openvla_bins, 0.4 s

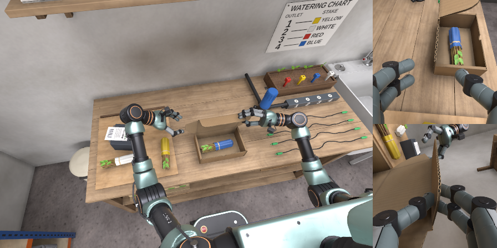R 250 -31 838, -99 -7 10, -3 -67 -74, 0, tips 0 -7 144, 12 9 147, -12 5 146. L -32 3 845, 74 17 65, 23 85 -48, 52, tips 0 35 145, 12 -34 146, -12 -34 147. Base. Camera 922, 0 -52 -86

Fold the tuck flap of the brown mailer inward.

128 133 135 205 115 136 1 128 128 128 128 128 128 128 128 128 128 128 128 128 128 128 106 128 128 128 128 128 128 128 128 128 128 128 128
